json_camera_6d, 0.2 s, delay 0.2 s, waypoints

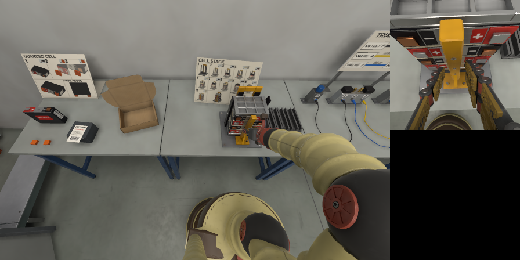R 296 2 844, 1 -11 99, 100 1 -1, 41. Base. Camera 894, 0 -50 -86
{"arm": {"position": [0.296, 0.002, 0.844], "rotation": [0.006, -0.993, -0.115, 1.000, 0.006, -0.007], "gripper": 0.041}, "base": [0.000, 0.000, 0.000]}

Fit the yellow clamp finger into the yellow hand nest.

{"arm": {"position": [0.294, 0.014, 0.749], "rotation": [-0.002, -0.993, -0.119, 1.000, -0.002, 0.000], "gripper": 0.070}, "base": [0.000, 0.000, 0.000]}
